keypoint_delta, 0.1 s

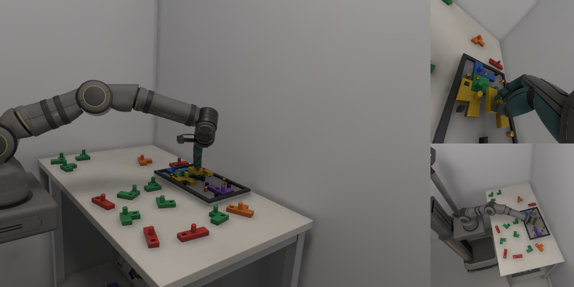R -33 361 1094, 1 100 8, -11 -8 99, 6, tips 13 31 105, 20 49 106, 5 50 106. Base. Camera 435, 2 25 97, 100 -7 0

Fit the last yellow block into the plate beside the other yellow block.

R497511498504500508505500496t500507498i499496499m500496499 B500500500
